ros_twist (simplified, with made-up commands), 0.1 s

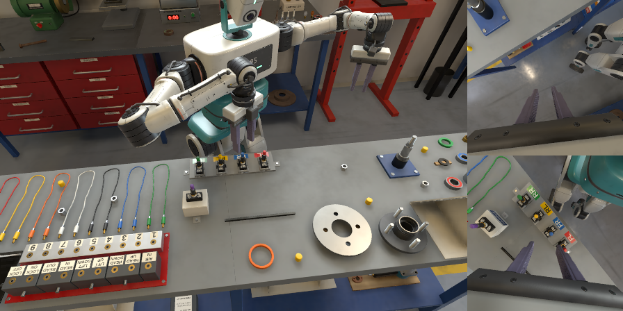R 328 -181 160, 0 0 -100, -16 99 0, 58. L 360 400 142, 0 0 -100, -79 -61 0, 34. Base. Camera 839 -594 797, -55 40 -73, 61 79 -3

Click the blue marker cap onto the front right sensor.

right_twist: {linear: {x: 0.021, y: -0.013, z: 0.056}, angular: {x: 0.00, y: 0.00, z: 0.00}}
right_gripper: {position: 0.058}
left_twist: {linear: {x: 0.000, y: 0.000, z: 0.000}, angular: {x: 0.00, y: 0.00, z: 0.00}}
left_gripper: {position: 0.034}
cmd_vel: {linear: {x: 0.000, y: 0.000}, angular: {z: 0.00}}
